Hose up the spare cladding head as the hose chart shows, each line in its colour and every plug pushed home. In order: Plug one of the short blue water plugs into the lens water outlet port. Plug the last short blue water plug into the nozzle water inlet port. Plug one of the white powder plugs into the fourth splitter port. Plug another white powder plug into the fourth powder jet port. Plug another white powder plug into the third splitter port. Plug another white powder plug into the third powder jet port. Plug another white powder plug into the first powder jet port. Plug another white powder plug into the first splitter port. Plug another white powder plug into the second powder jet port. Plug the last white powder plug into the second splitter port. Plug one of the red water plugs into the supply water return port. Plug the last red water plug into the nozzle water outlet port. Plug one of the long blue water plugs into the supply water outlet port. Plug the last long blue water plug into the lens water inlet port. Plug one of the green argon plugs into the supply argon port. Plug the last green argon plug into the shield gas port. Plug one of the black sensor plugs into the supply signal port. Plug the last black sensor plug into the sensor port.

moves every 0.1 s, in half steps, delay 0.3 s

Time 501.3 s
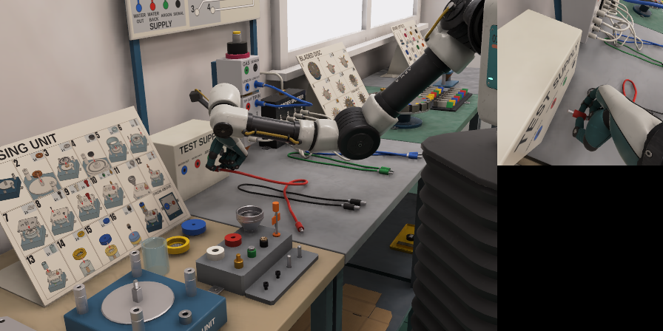C520 R472618569457590494555531578002t517535606i519558608m506545563r490543556l478542550e556584539

R492494506500500500500
R493494504
R493494504
R492496506
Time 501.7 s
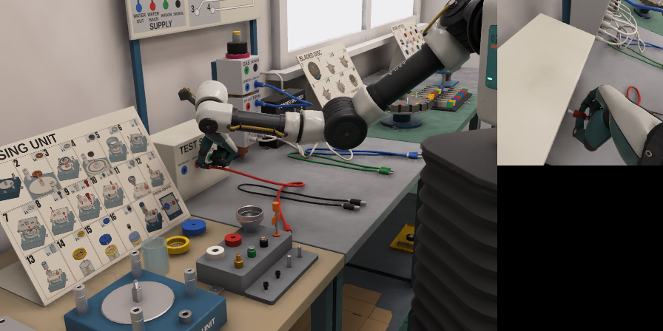C520 R467617573458591494555531577002t517535606i519558608m506545563r490543556l478542550e551579539

R492496506
hold
hold
R492496503
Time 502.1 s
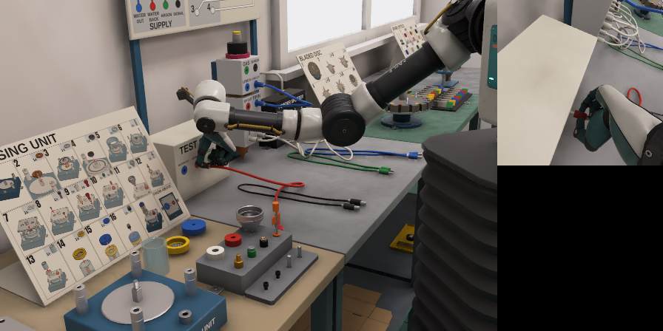C520 R466617574459591494556530577002t515535605i518558608m506545563r490543556l478542550e549577539

R496498501
R501502497
R501502494
R498498494
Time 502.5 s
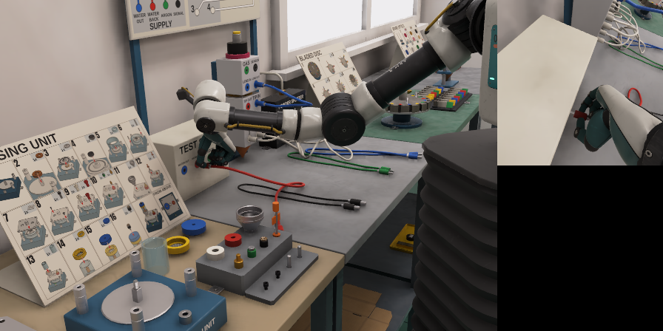C520 R466617574459591494556530577002t515535605i518558608m506545563r490543556l478542550e549577539

R497494495
R497490495
R498488497
R500488500
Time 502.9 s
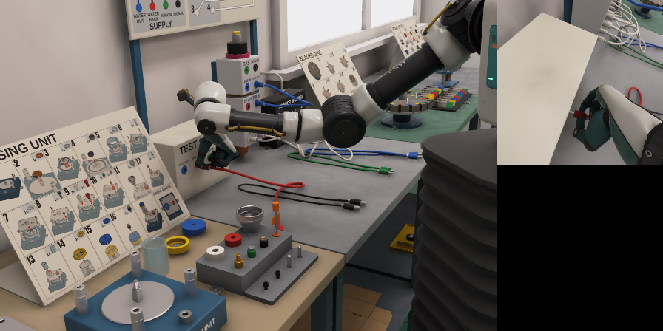C520 R466618573458591494556530577002t516535606i519558608m506545563r490543556l478542550e550578539

R503488501
R503490505
R504494507
R504496507
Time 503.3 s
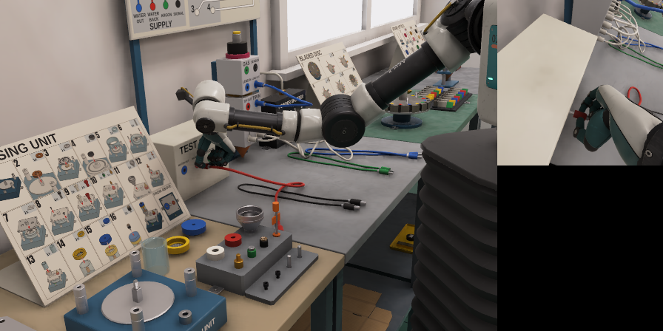C520 R466617573459591494556530577002t516535606i519558608m506545563r490543556l478542550e550578538

R505498504
R504500502
R503502501
R502502499
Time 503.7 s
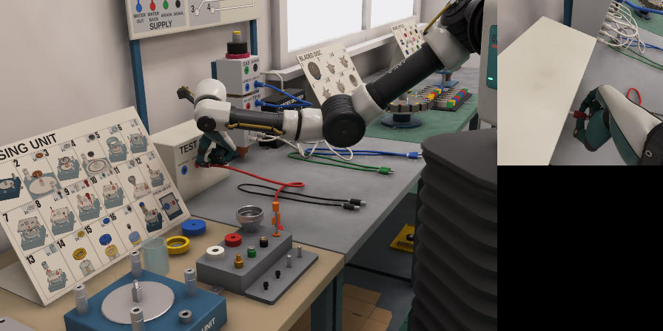C520 R466617574458591494555531577002t516535606i519558608m506545563r490543556l478542550e550578539

R501502497
R499500496
R498496497
R498492497
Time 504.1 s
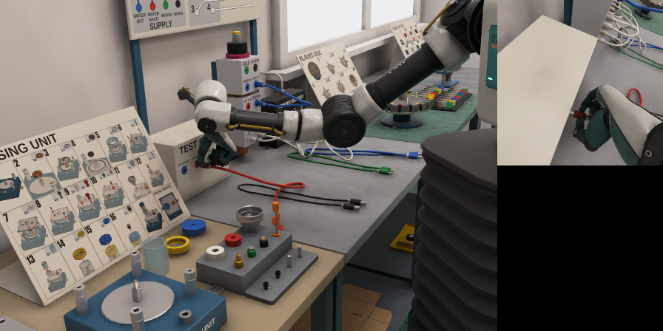C520 R466618574458591494555530578002t516535606i519558608m506545563r490543556l478542550e550578539

hold
hold
R497494499
R494494502
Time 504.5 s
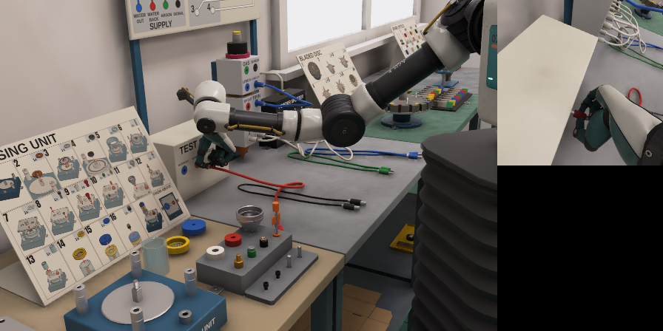C520 R466617574458591494556530577001t516535606i519558608m506545563r490543556l478542550e550578539

Rt505521487
hold
hold
hold
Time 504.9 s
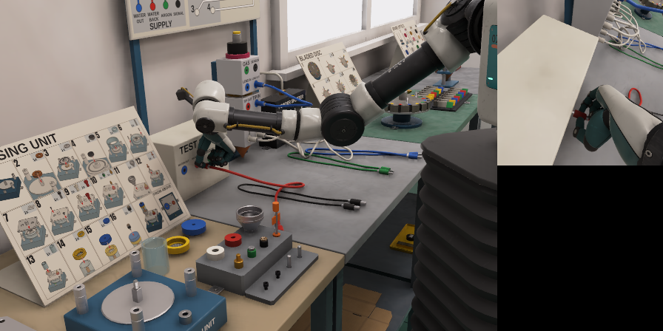C520 R465618574459591494556530577001t516535606i519558608m506545563r490543556l478542550e549577539

R497494499500502500500
R496492501499506498500
R494492502499506498500
R491492504499506498500
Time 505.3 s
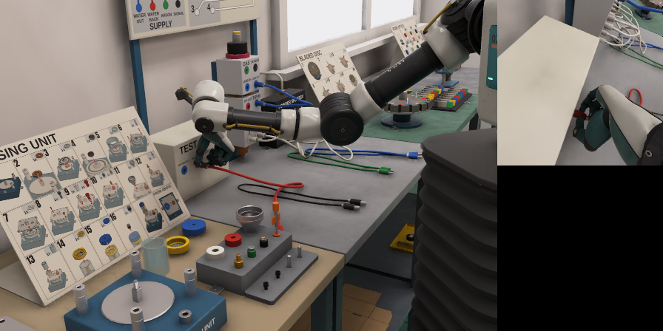C520 R465617574459591494556530577001t517535606i519558608m506545563r490543556l478542550e549577539

R488492503499508498500
R484494506499508498500
R483492507500508500500
R483492507500508500500
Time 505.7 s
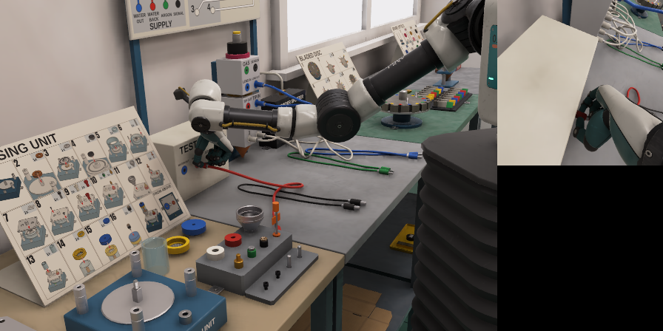C520 R464617574460591495560530574001t516535605i519558608m506545563r490543556l478542550e546574538

R483494507500506500500
R485492503500504500500
R486492504498502501500
hold
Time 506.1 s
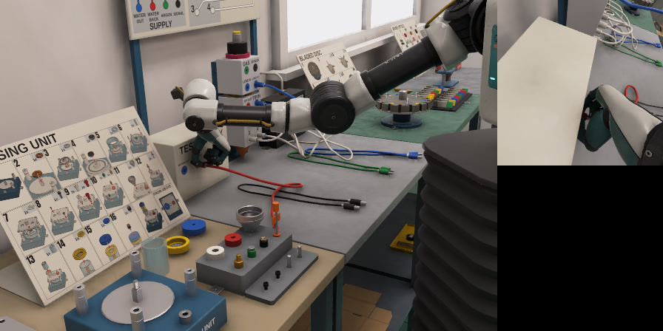C520 R463617575461592497564530571001t515535605i518558608m506545563r490543556l478542550e542569536

hold
R494494502502490503500t505516491i504482489
R502494499504482507500t502506497i501493497
R505496497503482505500t500499500i500501500
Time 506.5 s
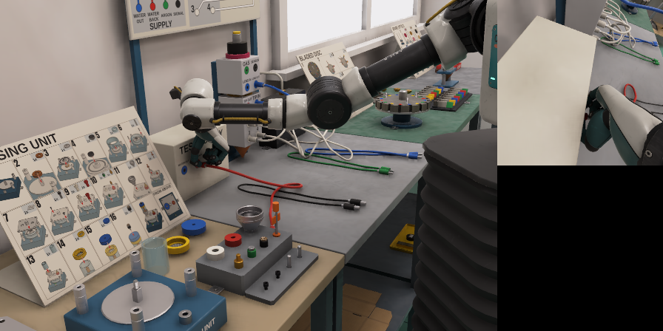C520 R463617575462592497567530568001t514536605i518558608m506545563r490543556l478542550e541567536

R505496497502486503500t500497500i500503500
R501492497499502498500t499495500i500504500
R500488500497514495500t501491501i499507500m500499505r500498504l500499504
R506480501499506498500t502493501m500498507l500499503
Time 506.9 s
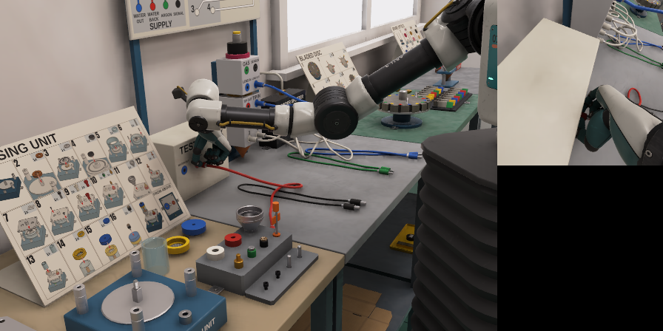C520 R463617575459591495559530575002t514535605i518559608m506545563r490543556l478542550e546573538

R516474502501490502500t503497501m500498507r500498507l501498505
R535462495502486503500t502501500i500500499m500500506r500500504l500499502
R550452485501488504500m500500504r500500504l500500502
R553458474499474506500m500500503r500500502l500500502
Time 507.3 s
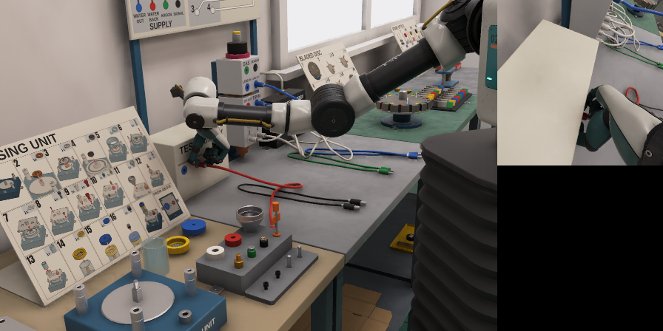C520 R463615576460592496562530573014t515526606i517566608m506544567r490542559l478541553e545572538

R546468464499456506500r500500502
R537480458499444506500r500500502
R533486456499436506500l501500502
R532490457502434506500r500499501
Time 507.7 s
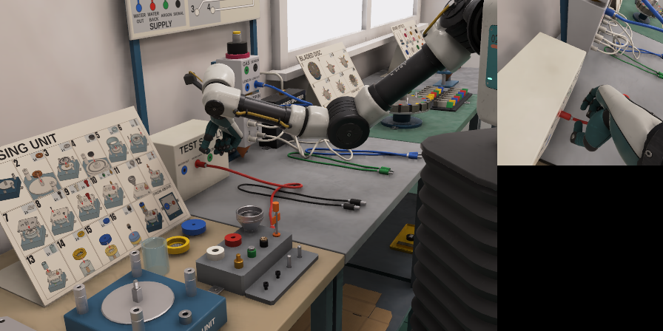C520 R472607573458590491550532581013t517527606i517567607m506543573r490541564l478540556e555582544

R530494456504432507500
R531498453506430506500l500499501
R531500453506432506500
R531502450507432507500
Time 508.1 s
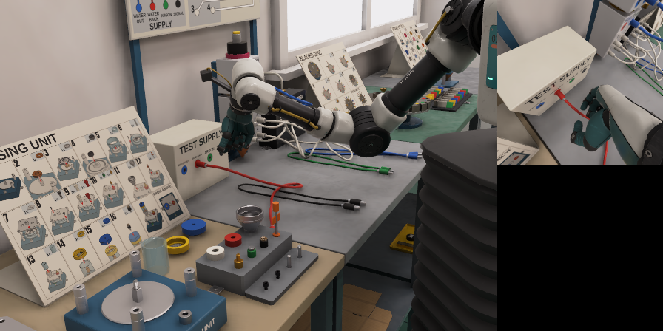C520 R479604563462588473508532594012t517528606i517567607m506543574r490541566l479540559e569589552

R533502449507432507500
R538502448508432509500
R538504448507434510500
R540506444507436510500
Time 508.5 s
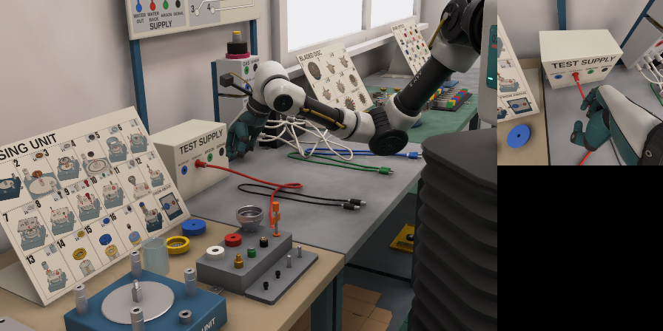C520 R486605553476589461458526587012t517528606i517567607m506543574r490540566l479539560e581591561

R540506444508436512500
R543510442506436513500
R543514442504438514500
R545522441501442516500
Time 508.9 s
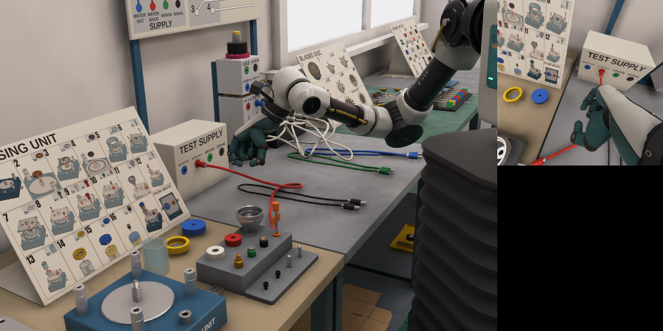C520 R495607541490590459420517557012t517528606i517567607m506543574r490540566l479539560e592590570

R543532442498448516500
R530548451498466511500
R514558464498484508500
R506550477499494503500
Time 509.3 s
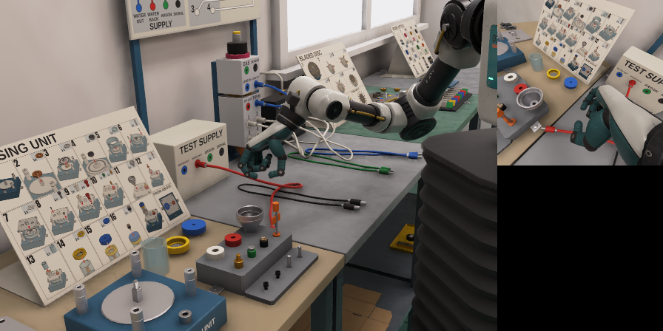C520 R505610529500592460401506514012t517528606i517567607m506543574r490540566l479539560e602587576

R500534486
R498516494
hold
hold
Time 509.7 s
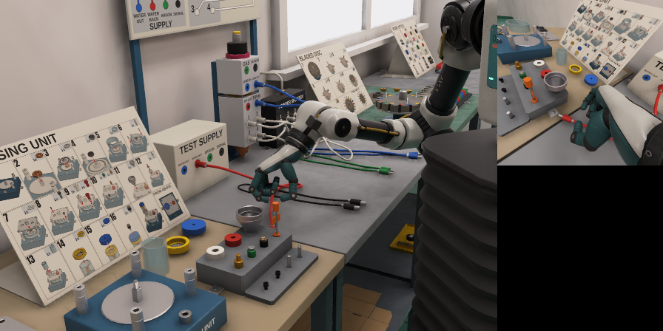C520 R510622521501591459400500497012t517528606i517567607m506543574r490540566l479539560e609595566

hold
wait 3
R498498497
hold
hold
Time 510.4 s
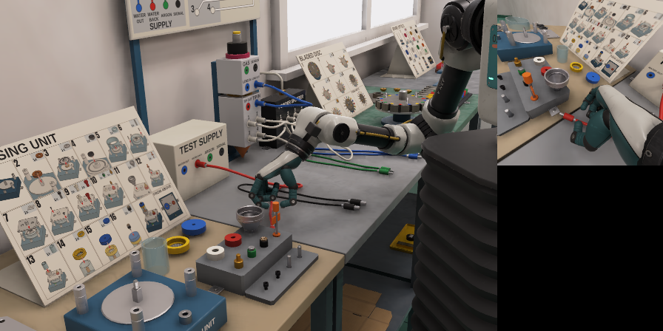C520 R509624520501591459400500497012t517528606i517567607m506543574r490540566l479539560e609597563

hold
R498514489506496501500
R494530480513490501500
R493534476514490500500
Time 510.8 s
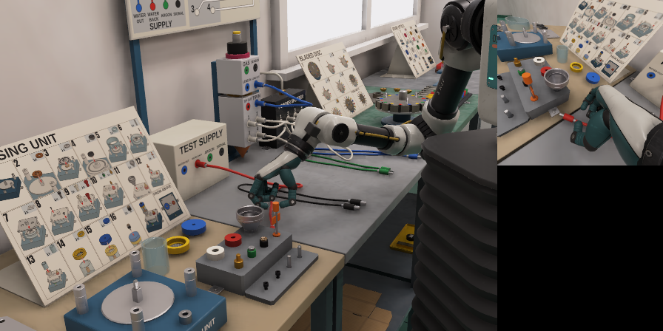C520 R509624520501591459400500497012t517528606i517567607m506543574r490540566l479539560e609597563

R494532477513490501500
R499526484
R501520490
R501514494
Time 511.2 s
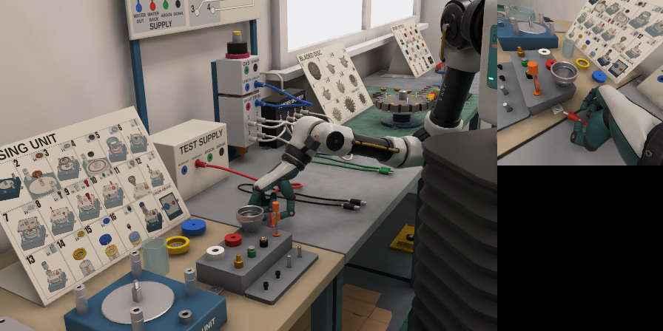C520 R508631517503594467400500491012t517528606i517567607m506543574r490540566l479539560e608602552

R501508494
R502502496
hold
R501498497
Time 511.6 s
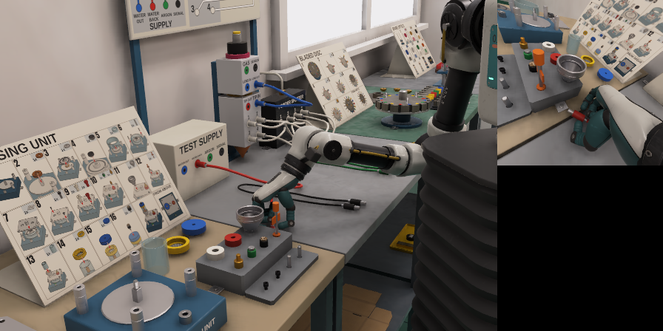C520 R508635515503595469401500489012t517528606i517567607m506543574r490540566l479539560e608604546

hold
Rt501504500i501496500
R500496500
Ri500496500
Rt500502500i500496500
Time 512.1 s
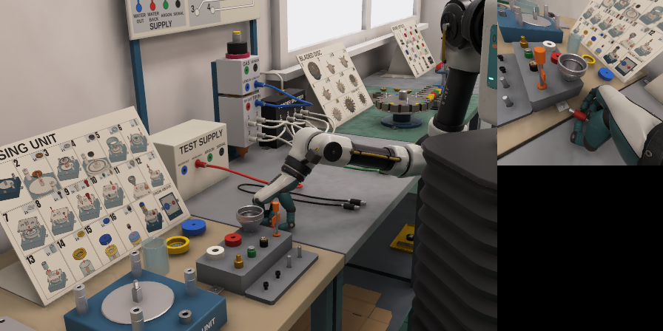C520 R508636515503595469401500489012t517528606i517566607m506543574r490540566l479539560e609604545

Rt500502500i500496500
Rt500502500i501496500
R502498499t500503500i501496500
Rt500503500i500500501
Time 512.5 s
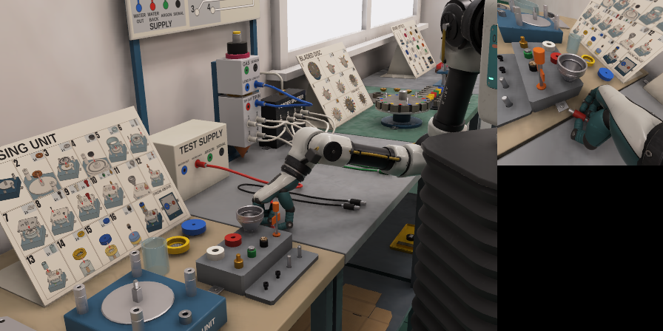C520 R508636515503595469401500489005t518532606i518561607m506543574r490540566l479539560e608604546

Rt501507496i501493496m500500499r500500499l500501499
Rt502515491i503485490m500500497r500500497l501500497
Rt503522486i505478484l501501497
Rt503522486i505479485m500500497r500500497
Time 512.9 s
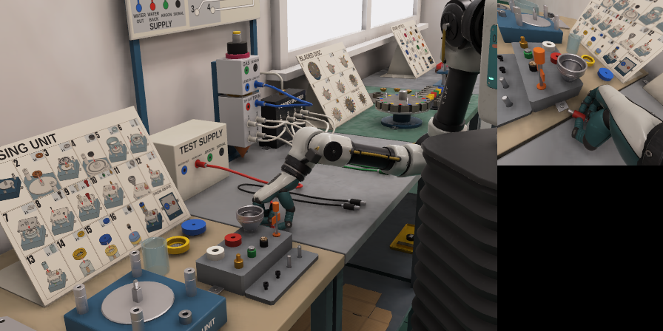C520 R508635515503595469401500489002t518534607i519559608m506543574r490540566l479539560e609604546

R499494498t502520488i504481488m500500497r500500497l501501497
R500472500t502516491i503485492m500500497r500500497
R499446503t501512493i502489494m500500497r500500497l500500498
R499428517501508497500m500500497r500500497l500500498
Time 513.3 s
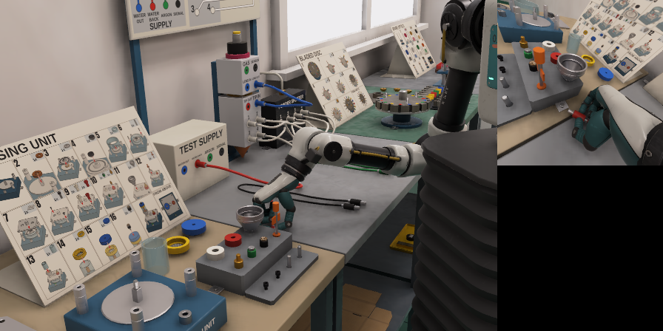C520 R508636515503595469401500489002t518534607i518558608m507543570r490540563l479540556e609604546

R498424533503518493500m500500497l500500498
R498438552506532491500t501513492i502488493m500500497r500501497l500501498
R497460567508542490500
R497472574508548490500m500501498l500501499
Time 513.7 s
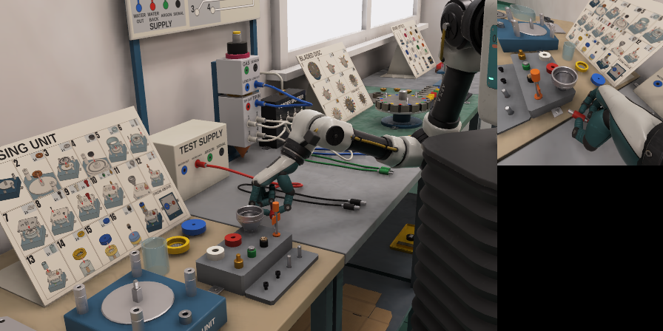C520 R508624518503595469400501494002t518534607i518558608m507543566r490540559l479540553e606602551

R496476577509552492500r499501499l500501499
R498478576507552496500t502514491i503487492m500501499
R498480576506552498500t502517490i503485491r500502499
R500482575507552500500t502516490m500501499
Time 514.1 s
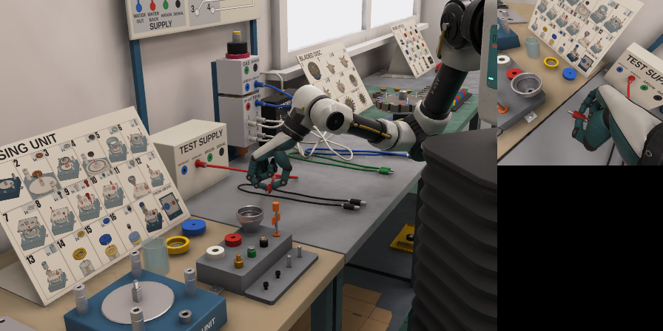C520 R507616533500596473404508526003t517534607i518558608m507544563r490541557l479541551e603597562

R500484575507554503500t501512494i502489494
R501482577509554506500
R501482574507550507500t502511494r499501500
R502486557507540507500t503514492i503486491
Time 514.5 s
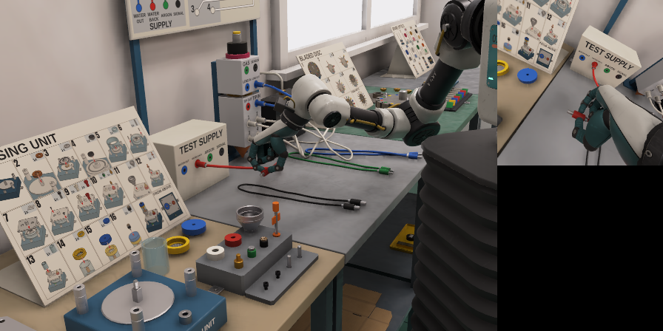C520 R506612550491597479422506562003t517534606i519558609m507545562r490543556l478542551e602590572

R502490539506528506500t503513493i503487492
R501494516502514503500t501511494i502489493
R501496504t501511494
hold
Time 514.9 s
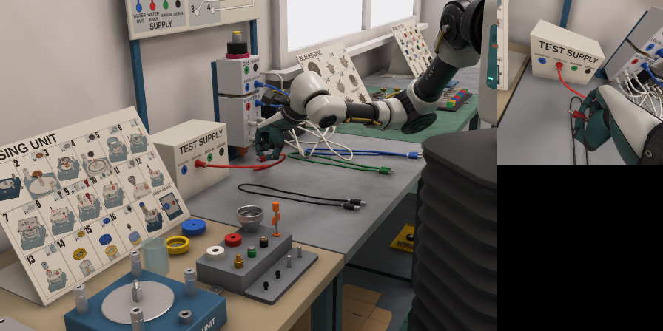C520 R506609565481597488446500584003t518534607i519558609m507545562r490543556l478542551e601584579

hold
hold
B503504500
B512514500
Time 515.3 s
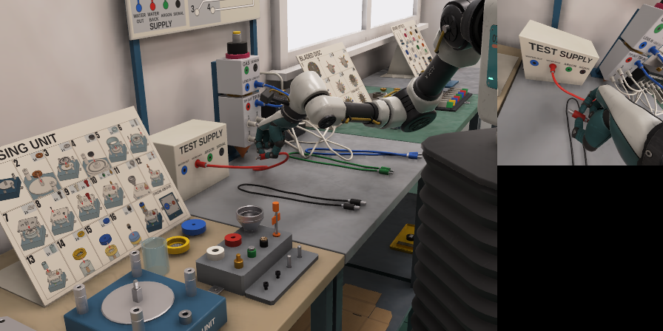C520 R506609567479597489449499586003t518534607i518558608m507545562r490543556l478542551e601583580

B522526499
R493496486 B528534499
B528534500
B522527500
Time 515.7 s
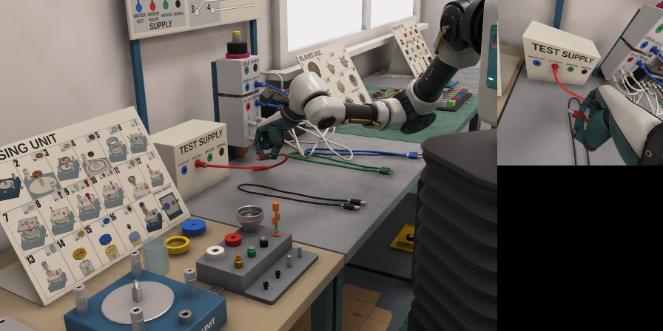C520 R504609564479597489449499586003t518534607i518558608m507545562r490543556l478542551e600584577

B512514499
hold
hold
R503498505500500500500
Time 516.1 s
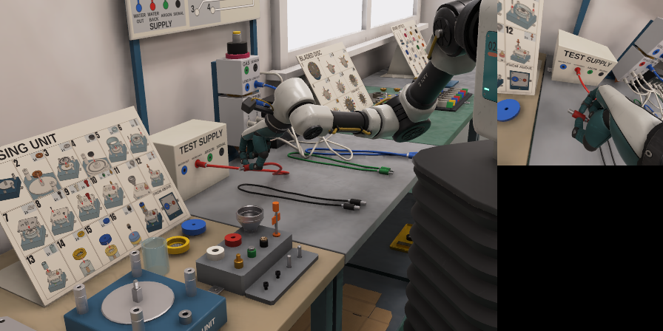C520 R495609546480597490449498586003t518534607i518558608m507545562r490543556l478542551e592584561

hold
hold
hold
hold
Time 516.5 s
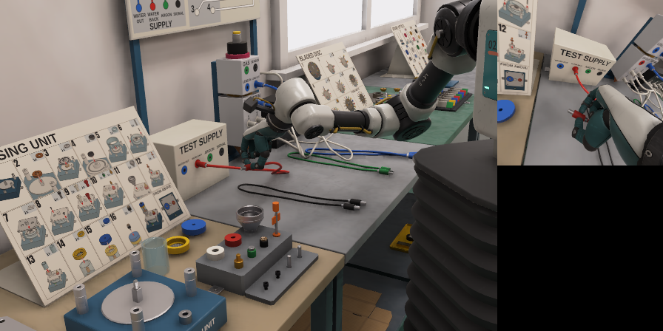C520 R496609549479597489450499586003t518534607i518558608m507545562r490543556l478542551e592583561

hold
hold
hold
hold
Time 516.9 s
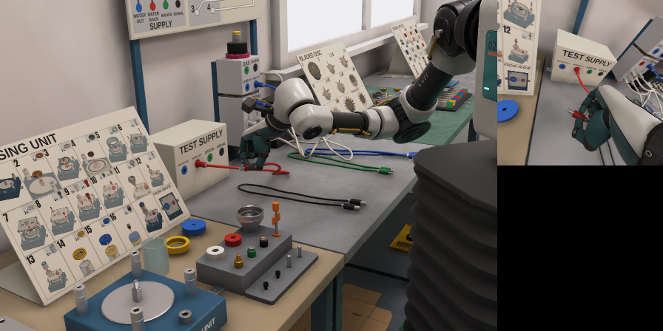C520 R496609547479597490450498586003t518534607i518558608m507545562r490543556l478542551e592584559

hold
R503494519504510499500
R510492547511520498500
R515488572518528498500
R519486586521534498500
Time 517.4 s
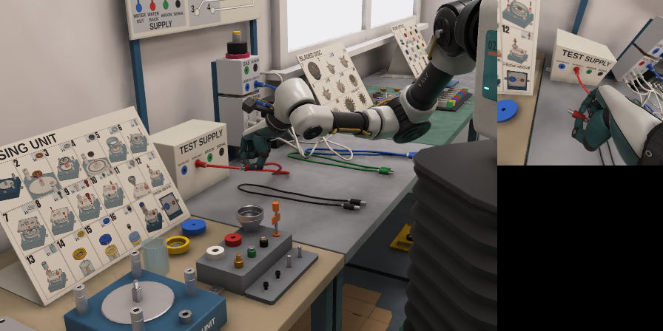C520 R496609548479597490450498586003t518533607i518558608m507545562r490543556l478542551e592584560

R522484591522536500500
R522482591524538500500
R524480593526538502500
R524480590524538503500t501513493i503488492m500500501
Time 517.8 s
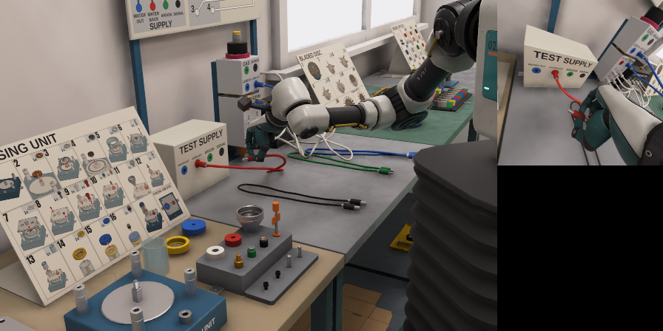C520 R499607563480598505468489594003t518534607i518558608m507545562r490543556l478542551e591576566

R527478590525538505500t500511494i502489493
R529476589525536505500
R531474590525536505500
R532474587524536508500t501513493i503487492
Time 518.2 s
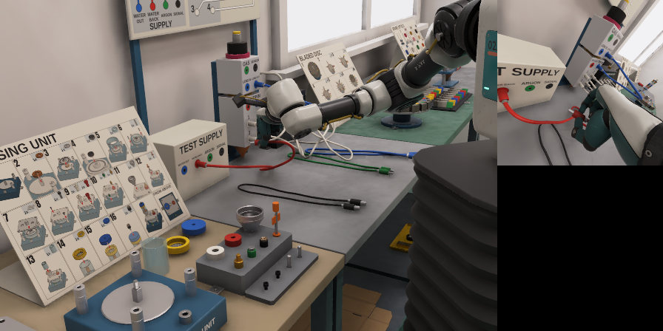C520 R504604584483595527496472596003t518534606i520558608m507545562r490543556l478542551e590567573

R532470587524536508500t501511494i503489493
R530468584523536509500
R516472571517532508500
R502480554511526505500t501513493i500487491
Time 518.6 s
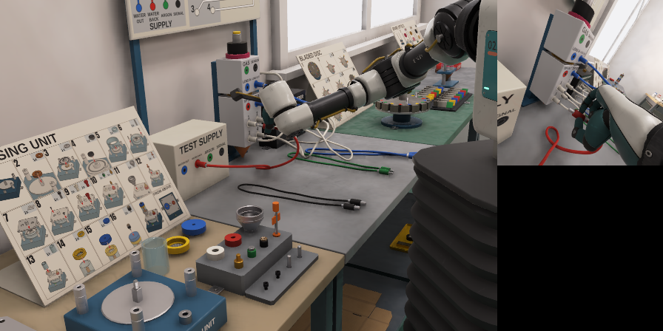C520 R510599605489587547523456587003t518534606i518558608m507545563r490543556l478542551e589560576

R490488531506514501500t501515492i500485490
R483496511t502519490i501482488
R488498501502498499500t502521488i504480487
Rt503523486i505478485
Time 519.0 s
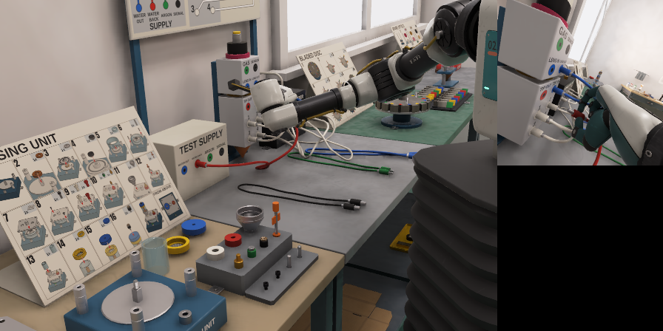C520 R514593622497580559545448573003t518534606i521558608m507545563r490543556l478542551e585564574

Rt503524484i505478483
Rt502521487i504481486m500500499
Rt501516491i503484490m500500498r500501498l500501499
Rt501512494i502488493
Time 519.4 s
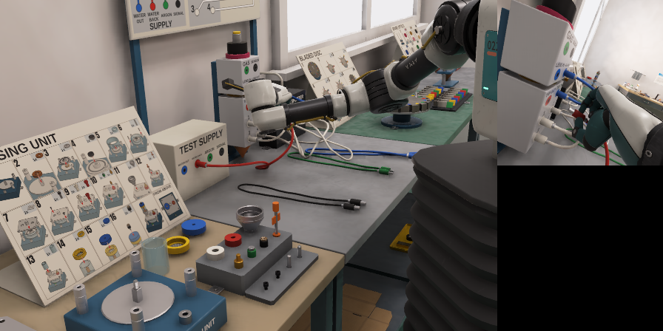C520 R511593623498580560545447572003t518534607i519558609m507545563r490543556l478542551e581569570

Rr500500499
Rm500500501r500499501l500499500
R493496504499500498500
R477498516496502493500
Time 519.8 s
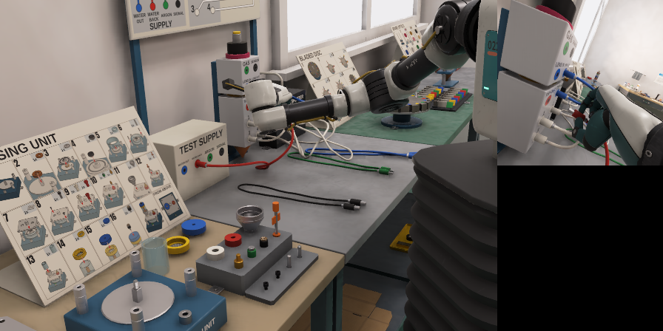C520 R511593623498580560545447572003t518534607i518558609m507545561r490544555l478543550e582569570

R465500519494502492500t501513493i503487492l501500501
R465496516
R472492512501500497500t501516491i503485490
R482492509t502518489i504483488
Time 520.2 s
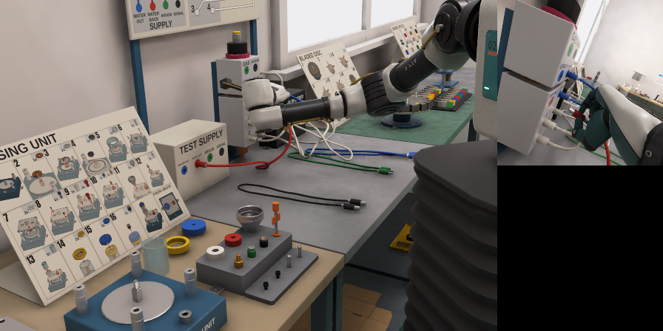C520 R509593625500581559545447572003t518534607i518558609m507545562r490543555l477542550e578571567

R489494505t502520488i504481487
R492494506t503522486i504480485
R493494504t503524484i505478483
R493494504
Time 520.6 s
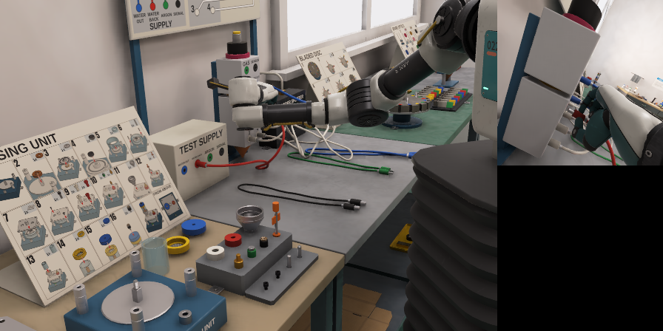C520 R503593628503582557544447573003t518534607i519558609m507545562r490543556l478542551e568574561

R494494502
hold
R496496501
hold
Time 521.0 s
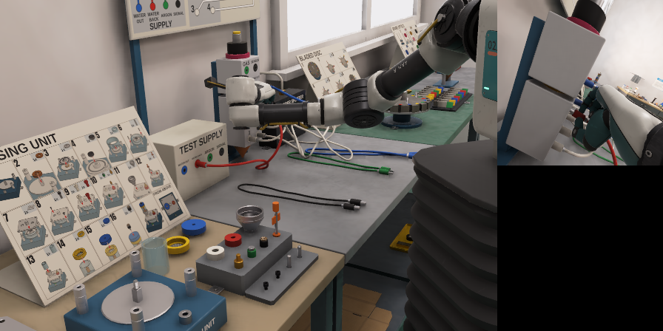C520 R501593630503582558544447573003t518534607i518558609m507545562r490543556l478542551e565574559

hold
hold
R499500498
R501502497
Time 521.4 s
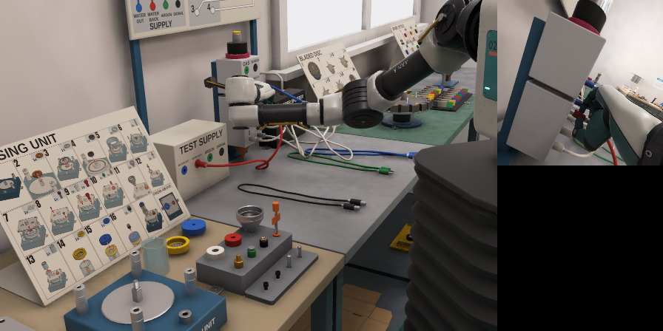C520 R501592630503582558544447573003t517534607i518558609m507545562r490543556l478542551e565574559

R498500497
R497498495
R496494493
R496492493
